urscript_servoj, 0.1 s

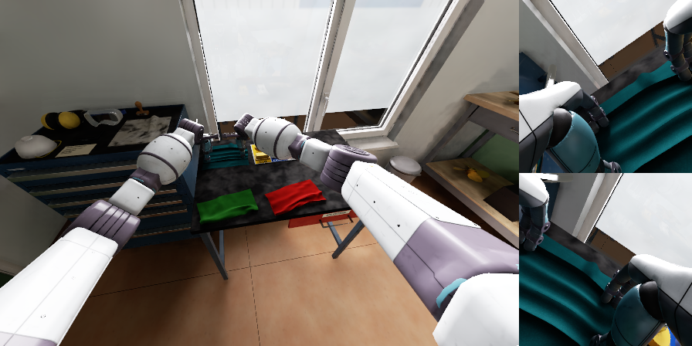R joints 92 16 -75 55 41 -56 46, 987 -51 820, 0 0 -100, 100 0 0, 56, tips 22 19 153, 30 95 155, 6 95 154. L joints 81 17 -48 57 29 -61 29, 990 135 820, 0 0 -100, -100 1 0, 62, tips 22 -19 153, 30 -102 154, 6 -100 154. Torso joints 465. Base. Head -10 45. Camera 202 -14 1427, 70 -12 -71, -17 -99 0
servoj([1.6063, 0.2784, -1.3018, 0.9571, 0.7212, -0.9834, 0.8081]) # right
rq_move(135) # right
set_thumb([0.022, 0.019, 0.153]) # right
set_index([0.030, 0.095, 0.155]) # right
set_middle([0.006, 0.095, 0.154]) # right
servoj([1.4114, 0.2967, -0.8310, 0.9952, 0.5148, -1.0711, 0.5067]) # left
rq_move(123) # left
set_thumb([0.022, -0.019, 0.153]) # left
set_index([0.030, -0.102, 0.154]) # left
set_middle([0.006, -0.100, 0.154]) # left
set_torso([0.465])
set_base([0.000, 0.000, 0.0000])
set_head([-0.1730, 0.7868])

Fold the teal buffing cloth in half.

servoj([1.6028, 0.2721, -1.3027, 0.9429, 0.7188, -0.9736, 0.8047]) # right
rq_move(124) # right
set_thumb([0.021, 0.018, 0.153]) # right
set_index([0.030, 0.100, 0.155]) # right
set_middle([0.006, 0.098, 0.154]) # right
servoj([1.4127, 0.2915, -0.8309, 0.9803, 0.5189, -1.0667, 0.5010]) # left
rq_move(116) # left
set_thumb([0.022, -0.015, 0.153]) # left
set_index([0.030, -0.100, 0.154]) # left
set_middle([0.006, -0.100, 0.155]) # left
set_base([0.000, 0.000, 0.0001])
set_head([-0.1709, 0.7855])
